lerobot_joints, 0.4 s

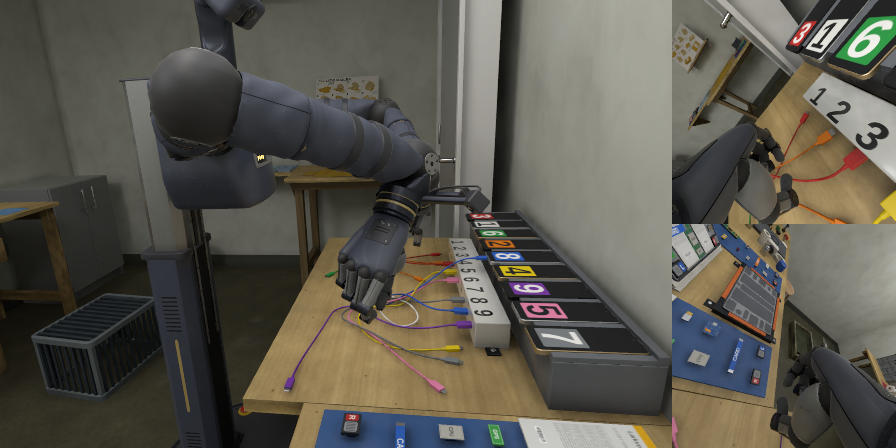R joints 107 65 -124 112 -96 109 -28, 385 -413 147, -18 7 -98, -36 -93 0, 6, tips 17 32 106, 18 62 108, 6 44 74, -10 40 66, -21 39 59. L joints 89 12 -114 88 -95 104 -24, 476 115 68, -18 2 -98, -13 -99 0, 8, tips 18 -30 106, 18 -64 108, 7 -44 74, -10 -40 66, -22 -40 59. Torso joints 706. Base. Camera 412 -941 432, -13 95 -28, 99 12 -5
{"right_j1.pos": 107.5, "right_j2.pos": 64.6, "right_j3.pos": -123.7, "right_j4.pos": 111.9, "right_j5.pos": -96.1, "right_j6.pos": 108.9, "right_j7.pos": -27.6, "right_grip.pos": 7, "right_thumb_x.pos": 17.5, "right_thumb_y.pos": 31.6, "right_thumb_z.pos": 106.0, "right_index_x.pos": 17.9, "right_index_y.pos": 62.2, "right_index_z.pos": 107.6, "right_middle_x.pos": 6.5, "right_middle_y.pos": 43.8, "right_middle_z.pos": 74.5, "right_ring_x.pos": -10.0, "right_ring_y.pos": 40.4, "right_ring_z.pos": 65.6, "right_little_x.pos": -21.2, "right_little_y.pos": 39.5, "right_little_z.pos": 59.2, "left_j1.pos": 88.5, "left_j2.pos": 12.4, "left_j3.pos": -114.0, "left_j4.pos": 88.1, "left_j5.pos": -95.5, "left_j6.pos": 103.6, "left_j7.pos": -24.2, "left_grip.pos": 9, "left_thumb_x.pos": 18.0, "left_thumb_y.pos": -30.5, "left_thumb_z.pos": 106.2, "left_index_x.pos": 17.9, "left_index_y.pos": -64.1, "left_index_z.pos": 107.7, "left_middle_x.pos": 6.7, "left_middle_y.pos": -43.6, "left_middle_z.pos": 74.2, "left_ring_x.pos": -10.1, "left_ring_y.pos": -39.9, "left_ring_z.pos": 65.9, "left_little_x.pos": -21.7, "left_little_y.pos": -39.7, "left_little_z.pos": 58.8, "t1.pos": 706.4, "forward.pos": 0.0, "left.pos": 0.0, "turn_left.pos": 0.0}

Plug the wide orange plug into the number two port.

{"right_j1.pos": 107.1, "right_j2.pos": 64.5, "right_j3.pos": -123.8, "right_j4.pos": 111.6, "right_j5.pos": -96.3, "right_j6.pos": 108.4, "right_j7.pos": -27.7, "right_grip.pos": 7, "right_thumb_x.pos": 17.5, "right_thumb_y.pos": 31.1, "right_thumb_z.pos": 106.4, "right_index_x.pos": 17.8, "right_index_y.pos": 61.9, "right_index_z.pos": 107.5, "right_middle_x.pos": 6.4, "right_middle_y.pos": 43.5, "right_middle_z.pos": 73.9, "right_ring_x.pos": -10.0, "right_ring_y.pos": 40.3, "right_ring_z.pos": 65.5, "right_little_x.pos": -20.8, "right_little_y.pos": 39.5, "right_little_z.pos": 59.3, "left_j1.pos": 90.2, "left_j2.pos": 19.0, "left_j3.pos": -120.2, "left_j4.pos": 102.6, "left_j5.pos": -99.2, "left_j6.pos": 99.0, "left_j7.pos": -21.4, "left_grip.pos": 9, "left_thumb_x.pos": 18.3, "left_thumb_y.pos": -30.7, "left_thumb_z.pos": 106.9, "left_index_x.pos": 18.0, "left_index_y.pos": -64.0, "left_index_z.pos": 107.6, "left_middle_x.pos": 6.6, "left_middle_y.pos": -43.5, "left_middle_z.pos": 74.0, "left_ring_x.pos": -10.1, "left_ring_y.pos": -39.9, "left_ring_z.pos": 65.9, "left_little_x.pos": -20.7, "left_little_y.pos": -38.8, "left_little_z.pos": 59.8, "t1.pos": 709.4, "forward.pos": 0.1, "left.pos": 0.0, "turn_left.pos": 0.0}
